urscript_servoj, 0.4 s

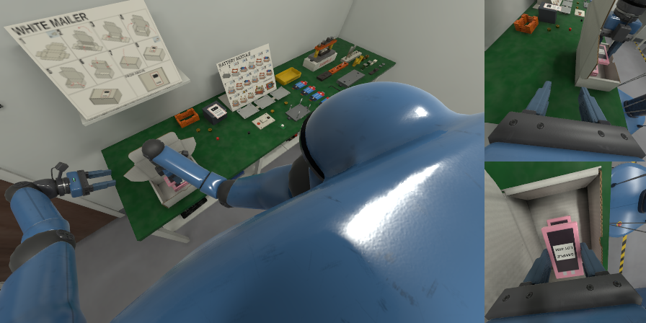R joints -24 27 83 0 -110 -65, 543 -8 98, 0 0 -100, -100 1 0, 55. L joints 17 53 29 52 -100 73, 675 215 161, -1 -82 -57, -100 1 -1, 54. Torso joints 671. Base. Camera 83 -42 800, 39 -32 -86, -63 -77 0
servoj([-0.4227, 0.4667, 1.4538, -0.0031, -1.9192, -1.1345]) # right
rq_move(105) # right
servoj([0.2952, 0.9311, 0.5092, 0.9153, -1.7390, 1.2796]) # left
rq_move(109) # left
set_torso([0.671])
set_base([0.000, 0.000, 0.0000])

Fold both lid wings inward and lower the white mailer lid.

servoj([-0.4151, 0.4543, 1.4023, -0.0020, -1.8552, -1.1416]) # right
rq_move(120) # right
servoj([0.2510, 0.8843, 0.6017, 0.9295, -1.7316, 1.3433]) # left
set_base([0.000, 0.000, -0.0001])
